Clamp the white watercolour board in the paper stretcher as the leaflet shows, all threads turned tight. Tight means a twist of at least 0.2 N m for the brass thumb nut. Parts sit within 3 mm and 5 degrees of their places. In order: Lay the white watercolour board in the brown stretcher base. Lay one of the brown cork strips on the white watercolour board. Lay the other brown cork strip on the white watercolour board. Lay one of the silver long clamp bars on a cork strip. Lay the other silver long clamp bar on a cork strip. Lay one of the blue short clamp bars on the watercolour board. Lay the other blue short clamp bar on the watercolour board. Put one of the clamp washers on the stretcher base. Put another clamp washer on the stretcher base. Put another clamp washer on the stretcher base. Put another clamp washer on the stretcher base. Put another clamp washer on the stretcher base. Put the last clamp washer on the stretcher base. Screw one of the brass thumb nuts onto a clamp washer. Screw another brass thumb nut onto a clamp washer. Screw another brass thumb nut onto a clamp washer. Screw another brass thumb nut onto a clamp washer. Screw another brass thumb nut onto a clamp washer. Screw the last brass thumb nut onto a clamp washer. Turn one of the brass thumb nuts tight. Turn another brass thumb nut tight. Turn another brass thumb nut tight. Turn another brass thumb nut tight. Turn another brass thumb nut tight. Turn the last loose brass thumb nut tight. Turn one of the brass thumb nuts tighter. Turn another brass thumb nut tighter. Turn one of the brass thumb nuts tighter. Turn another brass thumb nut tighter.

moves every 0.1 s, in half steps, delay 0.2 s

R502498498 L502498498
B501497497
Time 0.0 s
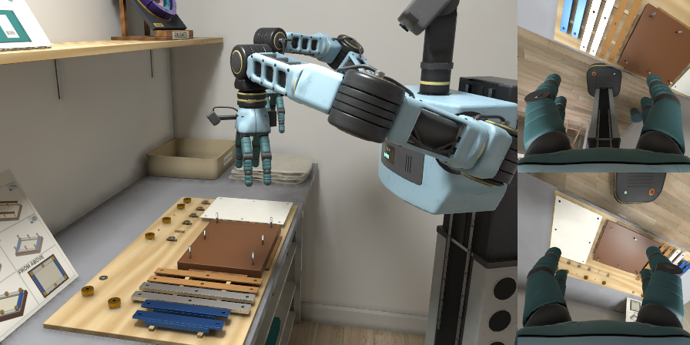C517 R507562581500600500518500402111t519434631i519566631m481566631r481434631e564518630 L496570494500600500482500598112t519566631i519434631m481434631r481566631e539527432

B505489489
L502500500 B509477478
B513465468
B516455459
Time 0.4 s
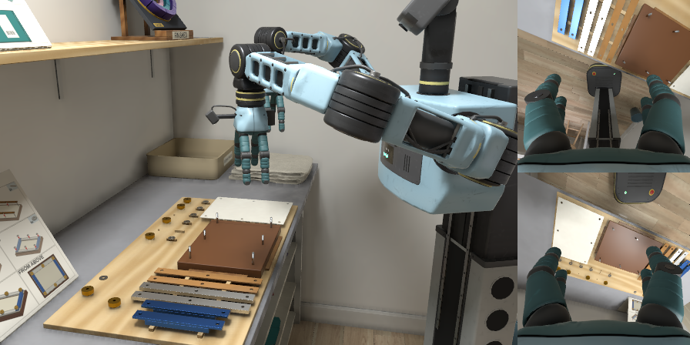C517 R507562584500600500516500401111t519434631i519566631m481566631r481434631e565518632 L494570497500600500484500599112t519566631i519434631m481434631r481566631e537527435

B519448451
B520443446
B521440444
B521440444
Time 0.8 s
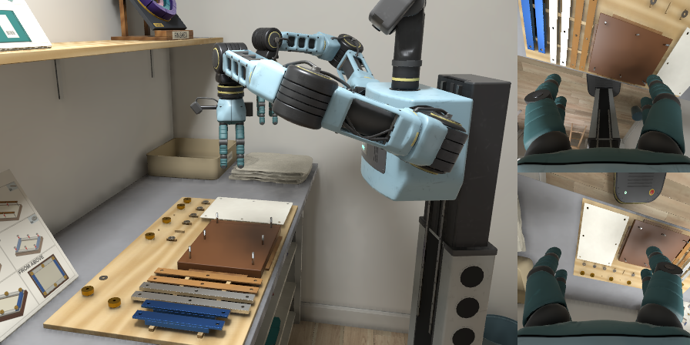C517 R505562616500600500504500400111t519434631i519566631m481566631r481434631e569518652 L482570531500600500496500600112t519566631i519434631m481434631r481566631e519527459

B521442445
B519447450
B517454456
B513463465
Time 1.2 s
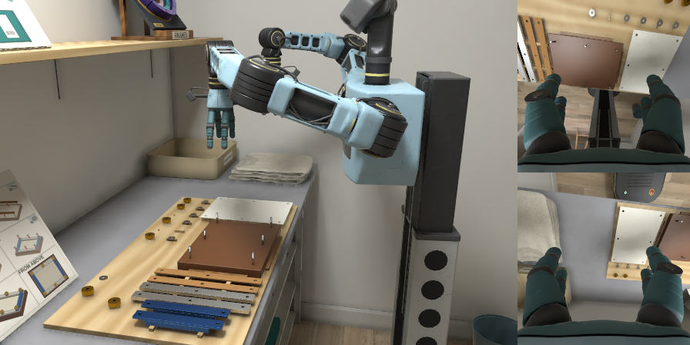C517 R510562654500600499488499401111t519434631i519566631m481566631r481434631e579519680 L474570575500600500512500599112t519566631i519434631m481434631r481566631e499527497

B510473475
R504496490 B506485486
hold
hold
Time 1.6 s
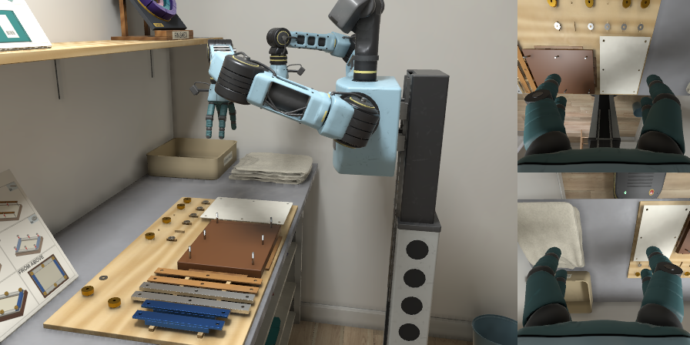C517 R516562676500600499478499402111t519434631i519566631m481566631r481434631e588518697 L472570600500600499522501598112t519566631i519434631m481434631r481566631e489527523

hold
hold
hold
hold
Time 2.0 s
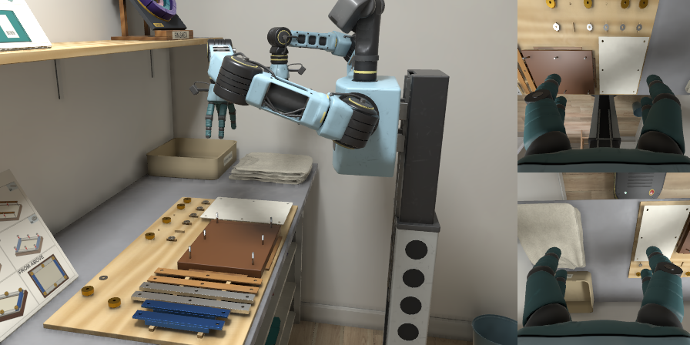C517 R517562675500600500478500402111t519434631i519566631m481566631r481434631e589518698 L472570599500600500522500598112t519566631i519434631m481434631r481566631e488527526

hold
hold
hold
hold
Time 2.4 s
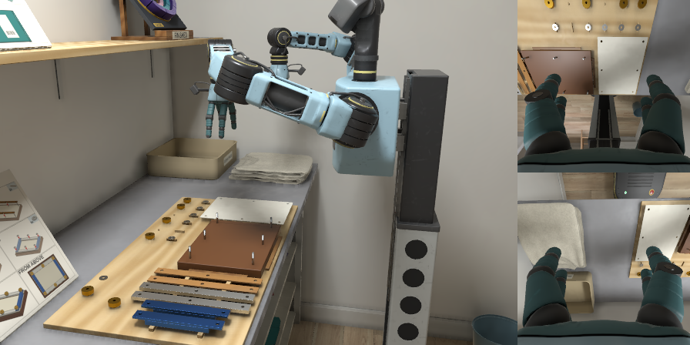C517 R517562676500600500478500402111t519434631i519566631m481566631r481434631e589519698 L472570601500600500522500598112t519566631i519434631m481434631r481566631e488527526

hold
hold
R502490498e498488500 L502490498e500492500
R502474496e498474500 L502474496e500476500
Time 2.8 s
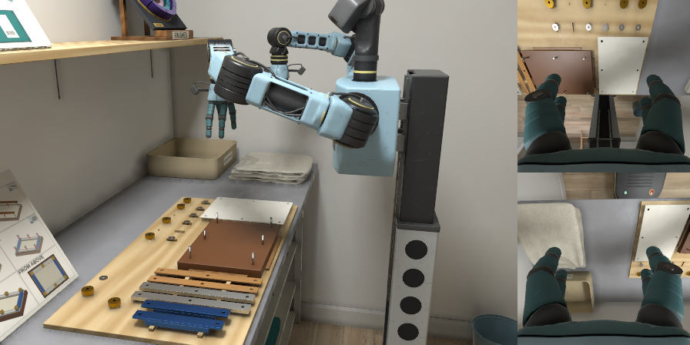C517 R517562676500600500478500402111t519434631i519566631m481566631r481434631e589519698 L472570600500600500522500598112t519566631i519434631m481434631r481566631e488527526

R502460496e498460500 L502460496e500462500
R502458496e498458500 L502458496e500460502
R502468496e498468500 L502470496e500470502
R502484498e498482500
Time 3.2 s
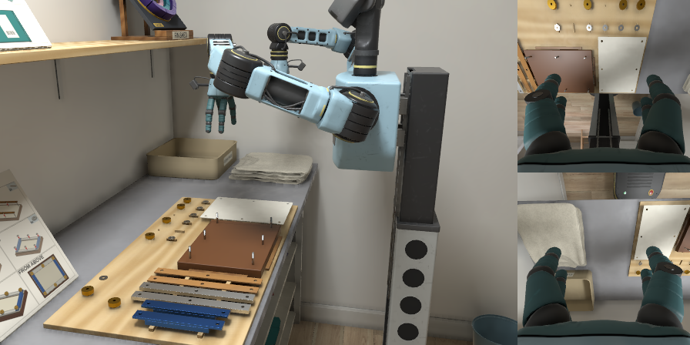C517 R516558676500600500478500402111t519434631i519566631m481566631r481434631e589515698 L472565600500600500522500598112t519566631i519434631m481434631r481566631e488524526

hold
hold
L502498498
hold
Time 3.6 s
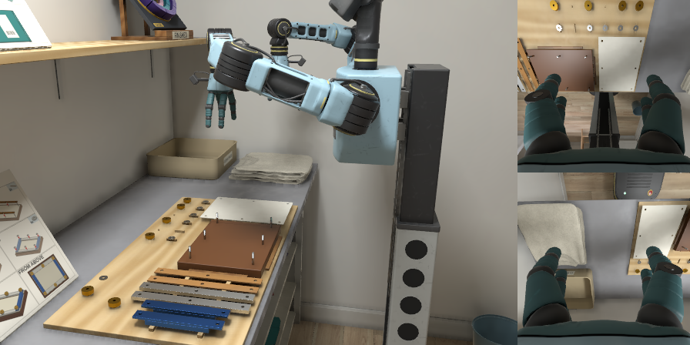C517 R516555676500600500478500402111t519434631i519566631m481566631r481434631e589511698 L472563600500600500522500598112t519566631i519434631m481434631r481566631e488520526

hold
Re492514508
R502498496e481540521
Re473560531
Re469564531
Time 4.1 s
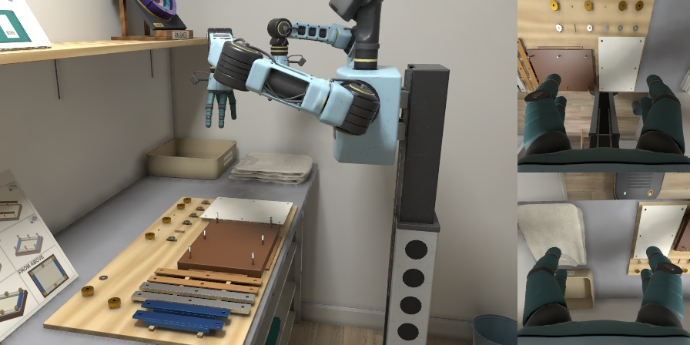C517 R517555676500600500478500402111t519434631i519566631m481566631r481434631e589512698 L472563600500600500522500598112t519566631i519434631m481434631r481566631e488520526

Re473558525
Re475546517
Re478536511
Re480532509
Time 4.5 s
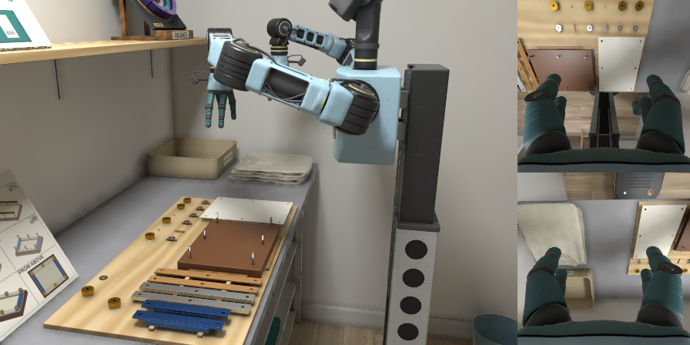C517 R516555676500600500478500402111t519434631i519566631m481566631r481434631e584522704 L472563600500600500522500598112t519566631i519434631m481434631r481566631e488519526

Re482528507
Re482524505
Re484524505
hold
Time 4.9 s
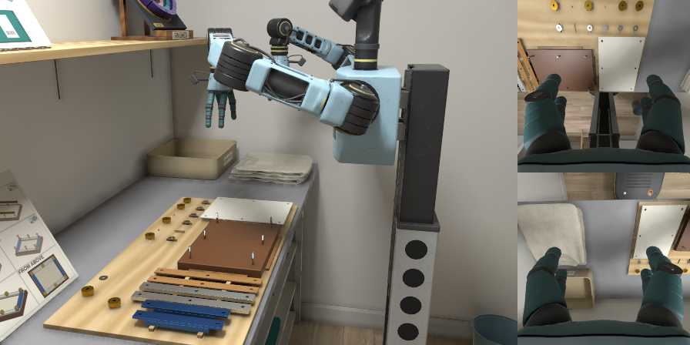C517 R517555676500600500478500402111t519434631i519566631m481566631r481434631e581529706 L472563600500600500522500598112t519566631i519434631m481434631r481566631e488520526

hold
hold
hold
hold
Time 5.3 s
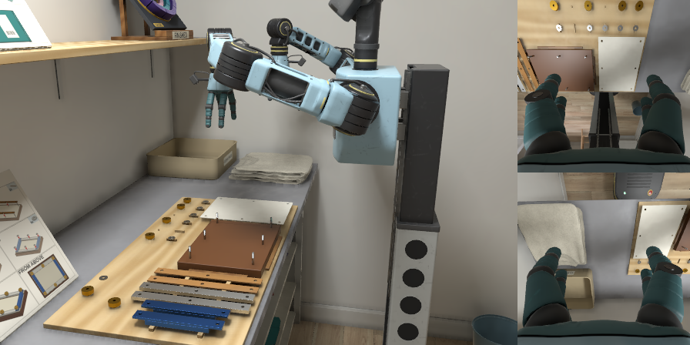C517 R517555676500600500478500402111t519434631i519566631m481566631r481434631e579532706 L472563600500600500522500598112t519566631i519434631m481434631r481566631e488520526

R502500500
R502504502502498500500
R502508508502496500500
R501512514502492502500
R501518520502488502500
R501524526504486502500e520510501
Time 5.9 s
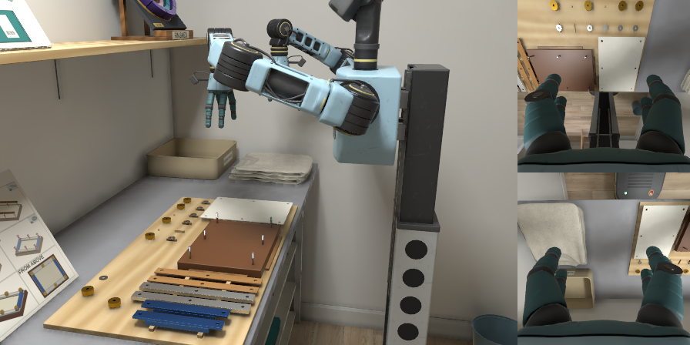C517 R517556677500600500479500402111t519434631i519566631m481566631r481434631e579532706 L472563600500600500522500598112t519566631i519434631m481434631r481566631e488520526

R501532530504482502500e520514501
R501538532504478504500e526518499
R499544530502474504500e524524499
R497550526502470504500e522530501
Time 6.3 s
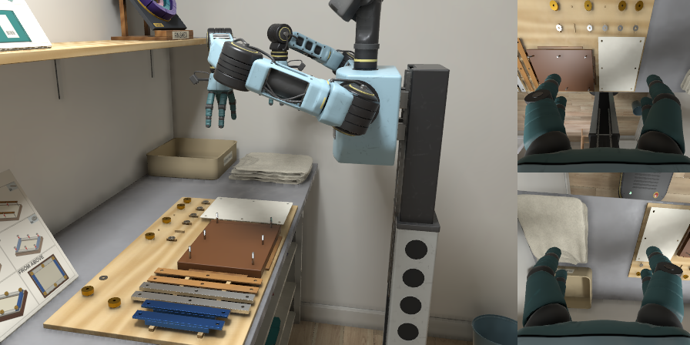C517 R516560681499600502487501401111t519434631i519566631m481566631r481434631e583534706 L472563600500600500522500598112t519566631i519434631m481434631r481566631e488520526

R493558520500464504500
R490562512500458504500
R484566501500452506500e508530498
R478566489500446506500e504518500
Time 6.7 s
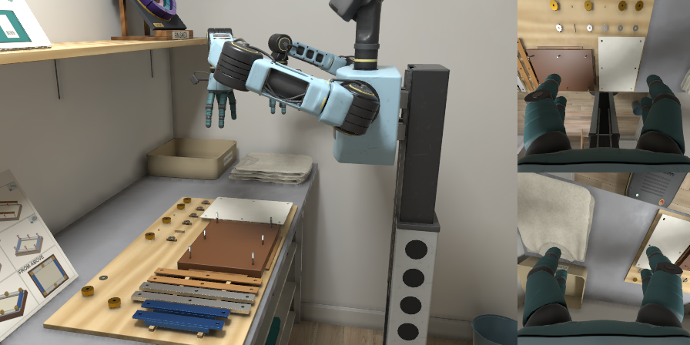C517 R515569687496600502505502400111t519434631i519566631m481566631r481434631e586540707 L472563600500600500522500598112t519566631i519434631m481434631r481566631e488520526

R473566479502442506500e496502500
R467562469502438508500e472560501 Le500500500
R464560459504434508500e458576498
R456558442506426510500e446582498
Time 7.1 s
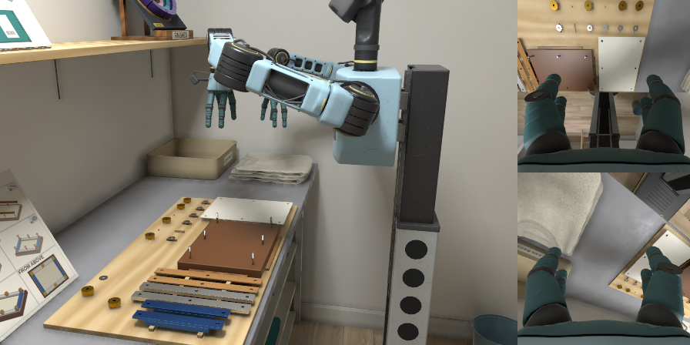C517 R512581686493600499536502407111t519434631i519566631m481566631r481434631e587543707 L472563600500600500522500598112t519566631i519434631m481434631r481566631e488520526

R443562422510410510500e426568497
R439558414514406511500e422544497
R449542426514420509500e436520498
R468528445512438506500e454504496
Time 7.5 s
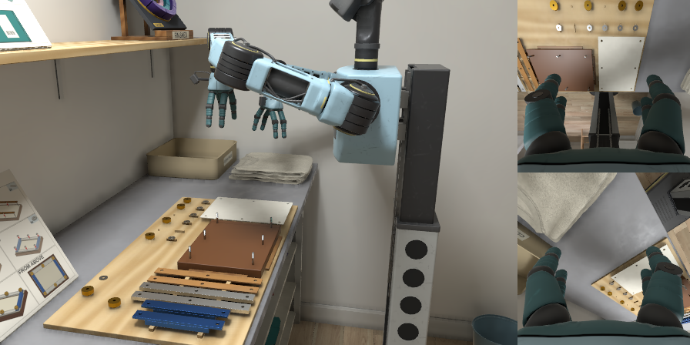C517 R507590681490599498564505423111t519434631i519566631m481566631r481434631e583553706 L472563600500600500522500598112t519566631i519434631m481434631r481566631e488519526

R478522455512448506500e464502497
R483518463512456504500e470500499
R485514471510464504500e472498497
R489508478508474502500e476498497
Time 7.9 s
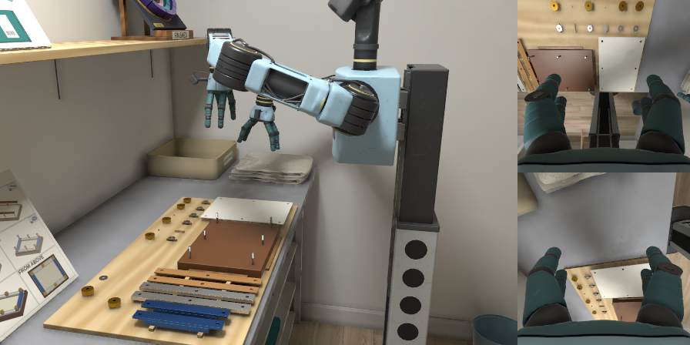C517 R499597670486599501590513459111t519434631i519566631m481566631r481434631e573556706 L472563600500600500522500598112t519566631i519434631m481434631r481566631e488519526

R493504484506482502500e488500500
Re494500500
hold
hold
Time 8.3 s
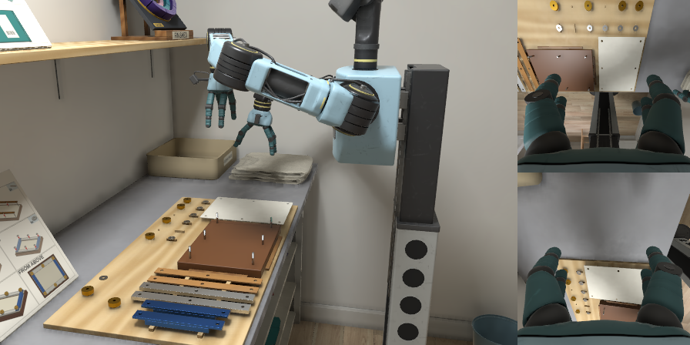C517 R496599666484599504596517477111t519434631i519566631m481566631r481434631e568555706 L472563600500600500522500598112t519566631i519434631m481434631r481566631e488520526

hold
hold
hold
hold
R504498496
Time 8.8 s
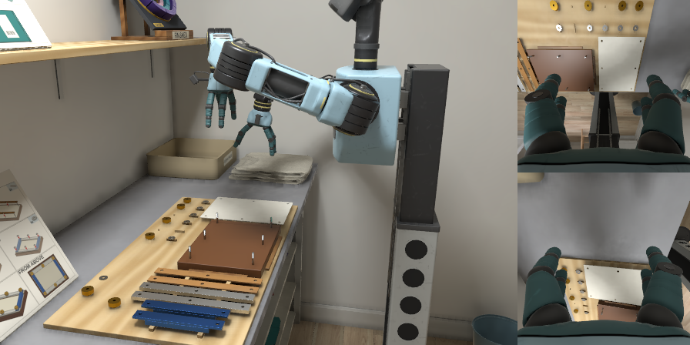C517 R496599666483598504596517479111t519434631i519566631m481566631r481434631e568555706 L472563600500600500522500598112t519566631i519434631m481434631r481566631e488519526

R504498494
hold
hold
hold
R507502482t500502500i500498500m500498500r500502500 L500510500500510500500t500498500i500502500m500502500r500497500
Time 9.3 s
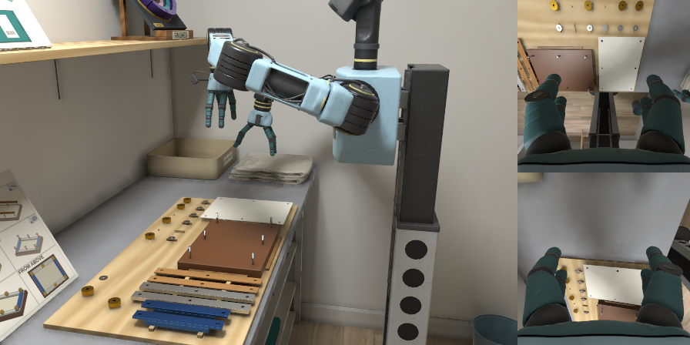C517 R496599665483598504596517479111t519434631i519566631m481566631r481434631e568555706 L472563600500600500522500598112t519566631i519434631m481434631r481566631e488519526

R511508462t500510500i500490500m500490500r500510500 L500524506500522498500t500489500i500510500m500510500r500490500
R521518431t500507502i500490503m500490503r500510503 L497548514500542496500t500493502i500511503m500511503r500489503
R528526403t500503500i500497500m500497500r500503500 L495570524500560492500t500497500i500503500m500503500r500497500
R537534379t500503499i500498499m500498499r500502499 L493594532502580490500t500497499i500503499m500503499r500497499
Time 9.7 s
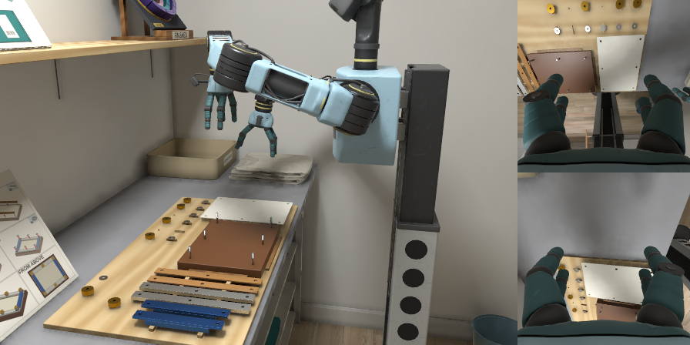C517 R497600662483598504596517479104t519440632i519560632m481560632r481440632e568556705 L472565601501600500530500595104t519560632i519439632m481439632r481560631e488520527

R539538363t500502498i500500498m500500498r500500498 L492612540502596488500t500498499i500501499m500501499r500499499
R544540356t500503499i500498499m500498499r500502499 L492624542506606488500t500497499i500502499m500502499r500498499
R544540354t500504501i500495501m500495501r500505501 L492628546508612488500t500495501i500508501m500508501r500492501
R543540360t500515502i500479502m500479502r500521502e409552426 L490630544511612486500t500485502i500523502m500523502r500477502
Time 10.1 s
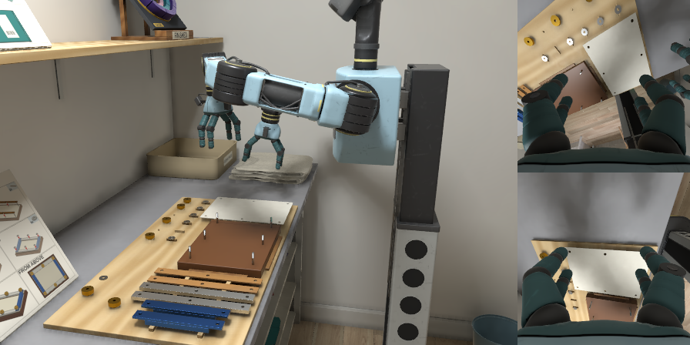C517 R503606641483598504596518479097t519444631i519557631m481557631r481443631e558564701 L470582607507600498571496570097t519556631i519444632m481444632r481556632e486529533

R539542369t500504501i500495501m500495501r500505501e411528428 L492626544513610486500t500496501i500505501m500505501r500495501
R532550399t500508500i500488500m500488500r500512500e430508443 L495614536512598488500t500504499i500494499m500495499r500506499
R523560431t500492499i500509498m500509498r500491498e460510460 L495598528512580490500
R513564462t500493499 L497584518510552494500r500508498
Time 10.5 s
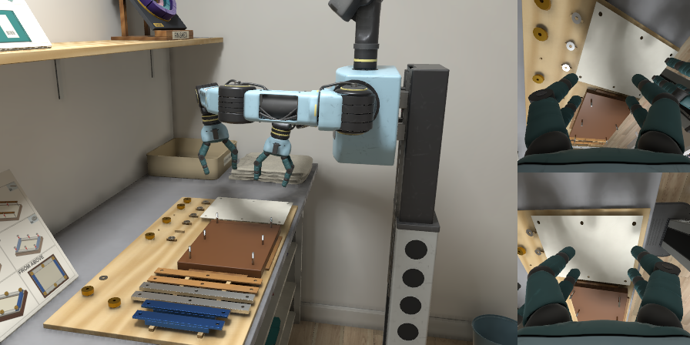C517 R510614617483598505596518479077t519452632i519546633m481546633r481454633e541574688 L469605615515599496598486510076t519548633i519456633m481456633r481544633e487543544

R507564482 L500574512506526498500i500497499
R502548494 L500568506m500498499
R502528498 L502560502
L500544500
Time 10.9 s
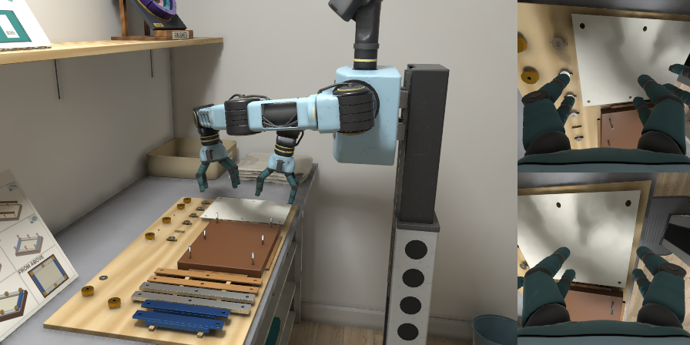C517 R512625610483598504596517479090t519446631i519553631m481553631r481447631e537576682 L468620619518598496596482479092t519554631i519446632m481447632r481554631e490552552

L502526498
R502500498
hold
L502500498
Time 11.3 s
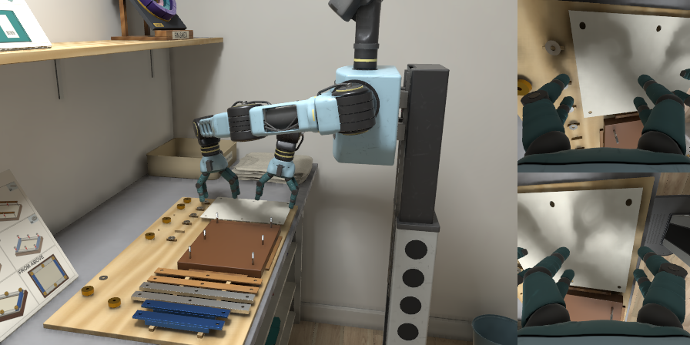C517 R512627610483598504596517479092t519446631i519554631m481554631r481446631e538578682 L468627619517598496596482479092t519554631i519446631m481446631r481555631e492556554

hold
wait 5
L504496494
hold
hold
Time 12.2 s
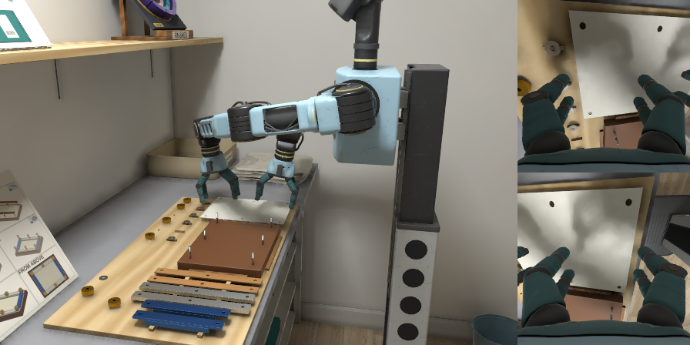C517 R512627610483598504596517479092t519446631i519554631m481554631r481446631e538578682 L468628619517598497596483479092t519554631i519446631m481446631r481555631e492557554

hold
hold
R502510496 L504510496500502500500
R504520494 L504520496
R504530494 L504530494
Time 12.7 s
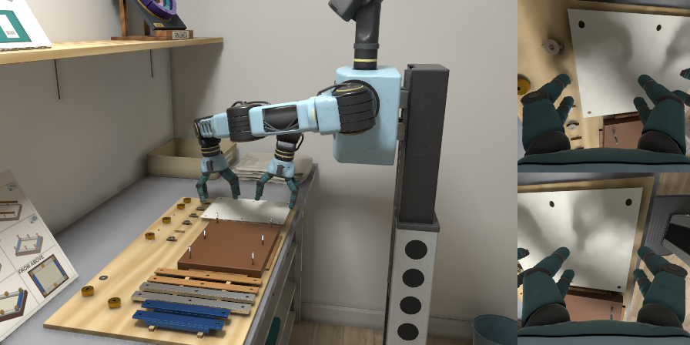C517 R512627610483598504596517479092t519446631i519554631m481554631r481446631e538578682 L468627619517598497596483479092t519554631i519446631m481446631r481555631e492557553

R504530494 L502532494
R504530496 L502530494
R502526498 L502526496
R496516500 L506516496
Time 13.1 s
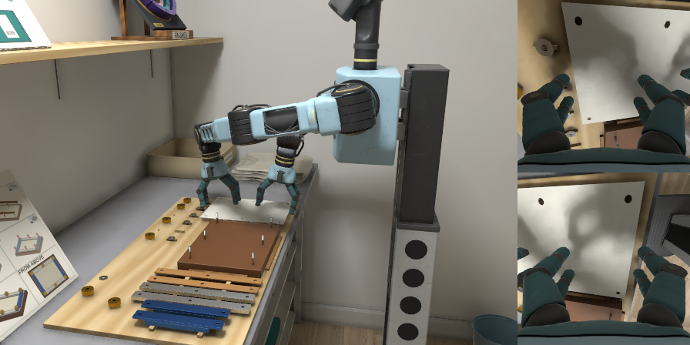C517 R513633610483599504596517479092t519446631i519554631m481554631r481446631e538579682 L468633618517598496596482479092t519554631i519446631m481446631r481555631e493559554

R492508500 L512506496
R488502500 L516500497
R488500502 L516498495
R490498502 L514498495
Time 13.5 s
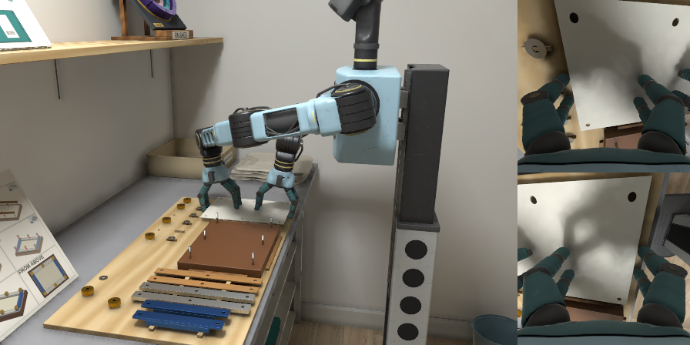C517 R512635610483599504596517479092t519446631i519554631m481554631r481446631e539580681 L470635618517598496596483478092t519554631i519446631m481446631r481555631e493561554

R492496502500500502500 L512496494
R494486500 L510486496i500503500m500503501
R496472500i500496501m500496501 L506472498i500505501
R496450500i500494501m500494501 L504450498i500506501m500506502
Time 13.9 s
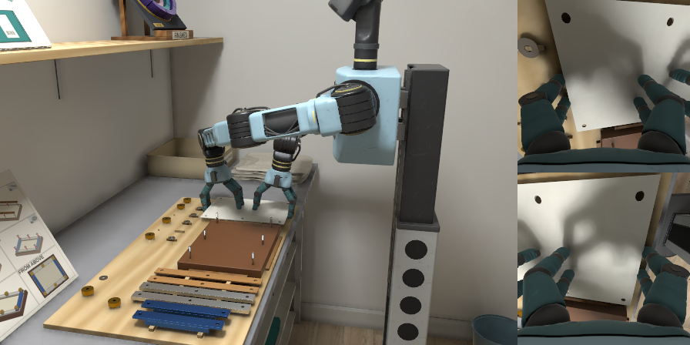C517 R510635610483599504596517479096t519446631i519558630m481558630r481446631e539580682 L471635617517599496596483479096t519554631i519442630m481442630r481555631e492560552

R498432498i500493502m500493502 L504434496i500507501m500507502
R498426490500496500500i500492502m500492502 L505426484500496498500i500508502m500508502
R499432482500490500500m500491502 L505432468500490498500i500509502m500509502
R499450478500476500500i500491502m500491502 L504450446500478498500i500510502m500509502
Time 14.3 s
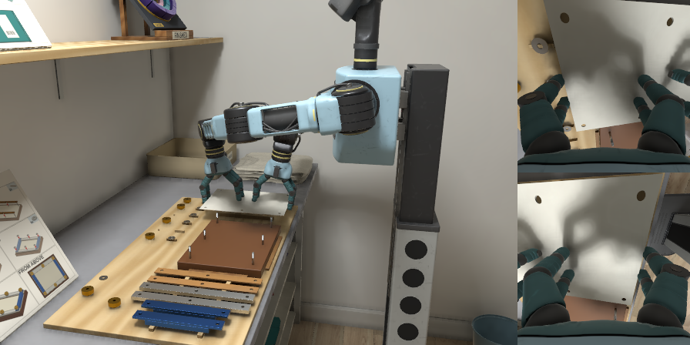C517 R510627610483598503596517479096t519446631i519559630m481559630r481446631e537578682 L471627617517599497596483479097t519554631i519441630m481441630r481555631e490557550

R499468474500466502500i500490502m500490502 L503468426500466498500m500510502
R497484472500458502500m500489502 L503486410498458498500i500511502m500511502
R495492466500456502500i500489502m500489502 L506492404498456498500i500512502
R493496464500454502500i500488502m500488502 L508498400500454498500i500512502m500512501
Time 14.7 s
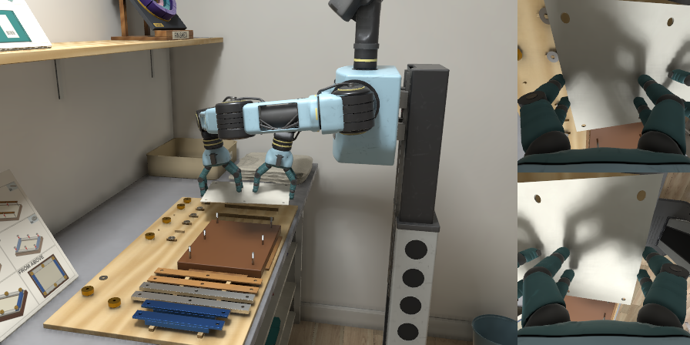C517 R510619606483599501598517493096t519446631i519558630m481558630r481446631e534575680 L471619608517599499598483493096t519554631i519442630m481442631r481555631e486552539

R491498464500454502500 L512498400500454498500i500513502m500512501
R487498461500454502500i500487502m500487502 L514500400500454498500m500512501
R485498461500454502500i500487502m500487502 L516500403498456498500i500513502m500512502e516492397
R484498459500454502500i500486502m500486502 L518500405498456496500m500513502e522490401
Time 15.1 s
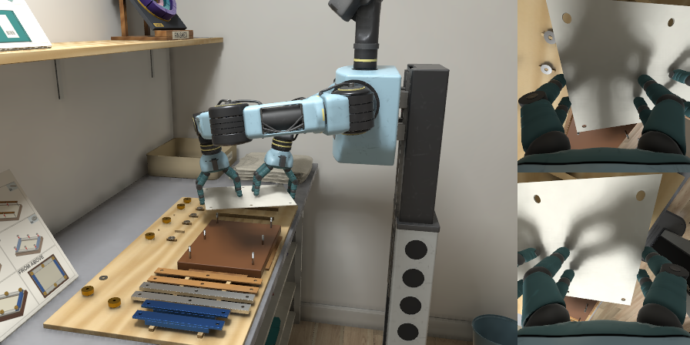C517 R510618600483599496596517520095t519446631i519558631m481558631r481446631e531574678 L471618591516599504597484520095t519554631i519443630m481443630r481555631e484551519

R482498459500454502500i500486502m500486502 L520500405500456496500i500514502e528488405
R480498457498454502500i500486502m500486502 L522500407500454496500m500513502e536490403
R478496457498454502500i500485502m500485502 L524500409500454498500i500514502e542496410
R476496455498454502500 L527500411500454498500i500514502m500514502
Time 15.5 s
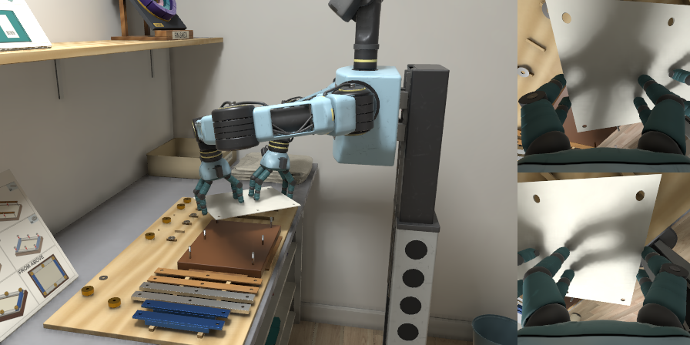C517 R507618594485599492587517546095t519446631i519557631m481557631r481446631e527573674 L472618574514599508588483545094t519554631i519444631m481444630r481555631e488549501

R476496453498454502500i500485502m500485502 L527500413500456498500i500515502
R474498453498454502500i500484502 L529500415500456498500
R472498451498454502500m500484502 L531500417500454498500m500515502
R470498449498454502500 L531500419500454496500i500516502
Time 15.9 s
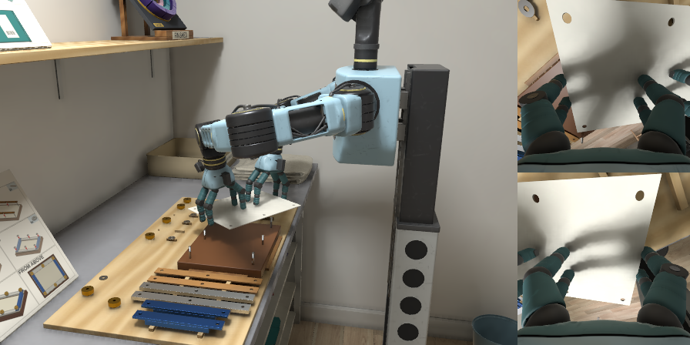C517 R504618586488599488571516568094t519446631i519556631m481556631r481446631e523571669 L475618558511599512572483568094t519554631i519444631m481444630r481555631e496548484

R470498445498454502500i500484502 L533500421500454496500
R470498443498454502500m500484502 L533500425500456498500m500515503
R468496443496454502500i500484502 L535500427500456498500i500516502m500516503
R468498443496454502500i500483502m500483502 L535500431500456498500i500517502
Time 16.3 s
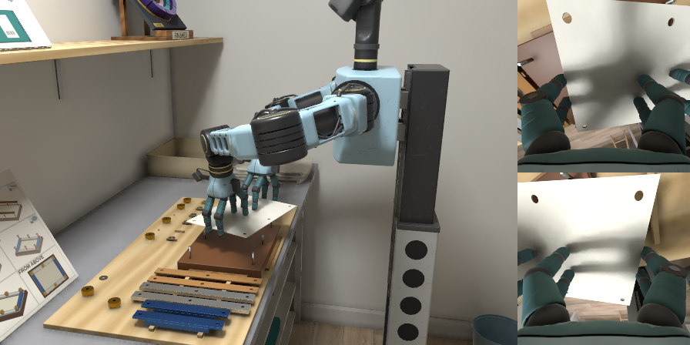C517 R499619578493599486550516585093t519446631i519556631m481556631r481446631e519569662 L479618543508598515550483585094t519554631i519444631m481444631r481555631e509547470

R470502445496458502500 L532504439500458498500
R480510455496468502500 L526512459500468498500i500517502m500516502
R489518470 L515520479i500517502
R497516482 L508518496
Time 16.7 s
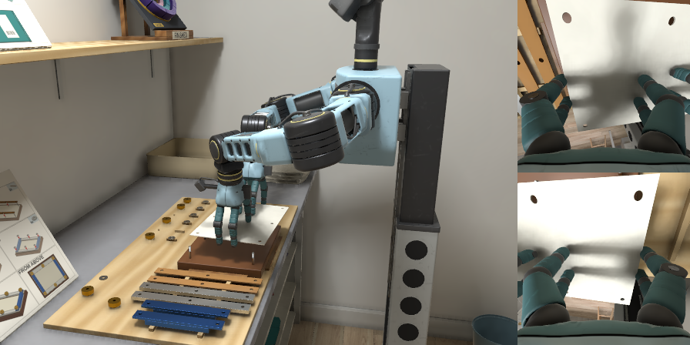C517 R494619569497599484526516595093t519446631i519555631m481555631r481446631e515567653 L484619530504599517526483595094t519554631i519444631m481445631r481555631e524547461

Li500517502
Ri500483501m500483501 Lm500516501
R502498492498498502500 Li500518502
hold
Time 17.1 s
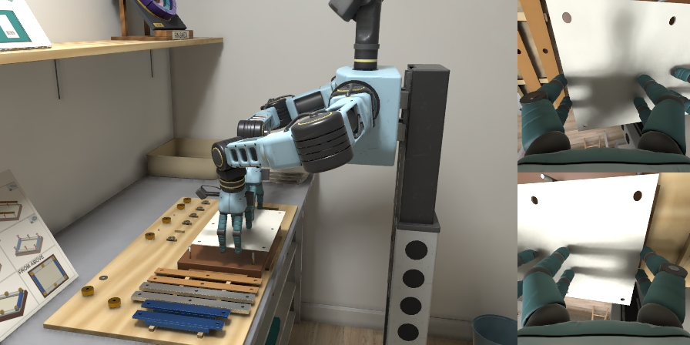C517 R492622567497599484521517596093t519446631i519555631m481555631r481446631e515568650 L485622527504599516521483596093t519554631i519445631m481445631r481555631e527547459

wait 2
Ri500484502m500483502 Lm500516502
Li500519502
hold
Lm500517502
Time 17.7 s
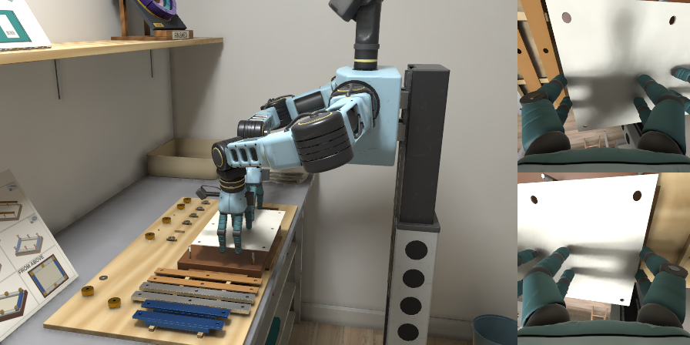C517 R492622567497599484521516596092t519446631i519554631m481555631r481446631e515568650 L485622527504599516521483596093t519554631i519445631m481445631r481555631e527547459

hold
Lm500517501
hold
R496498496 L498500512
R490502498 L489504514i500519501
R484504499498502502500 L483506517
R480506499 L479508517
R480506499 L479506517m500515502
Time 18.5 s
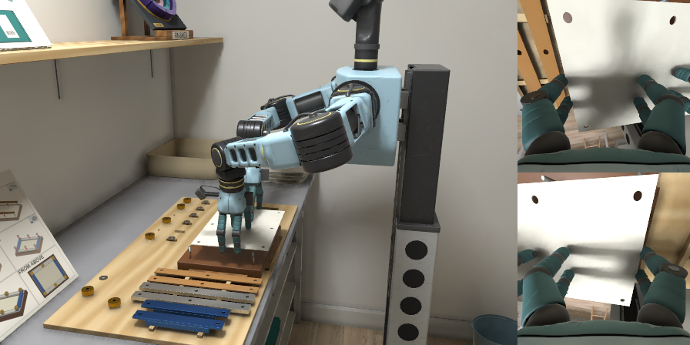C517 R492622568497599484521516596092t519446631i519555631m481555631r481446631e515568650 L484622527504599516521483596092t519554631i519446631m481446631r481555631e527547460

R480506499 L481506517
R488506498m500482502 L487506516502502502500
R492506496 L495508514i500517501m500514502
R498506494 L500508510
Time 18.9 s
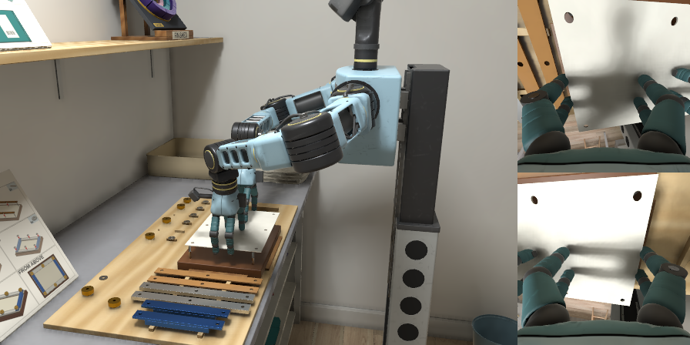C517 R488624569497599484522516596092t519446631i519555631m481555631r481446631e515568650 L480623528504599516521483596091t519554631i519447631m481447631r481555631e523547461

R502508494 L502510508i500517502
R504510494 L502512506i500516502
R504514496 L504516506m500513502
R502514496 L504516506
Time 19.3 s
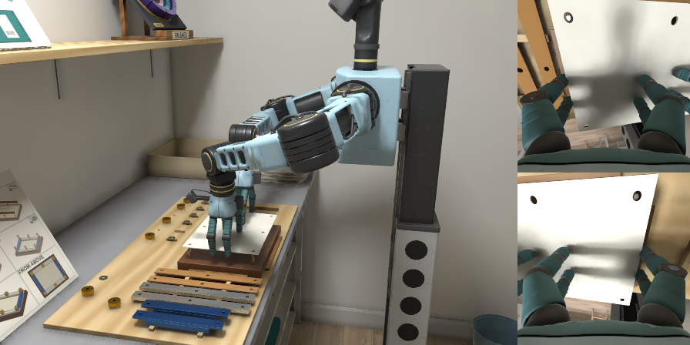C517 R487625569497599484521516596092t519446631i519554631m481554631r481446631e515568650 L479625529504599516522483596092t519554631i519446631m481447631r481555631e522548462

R502516496 L504516508m500512501
R502516494 L504516508
R502514494i500487501m500486501 L504516508i500514501
R502508494498500500500 Lm500511501
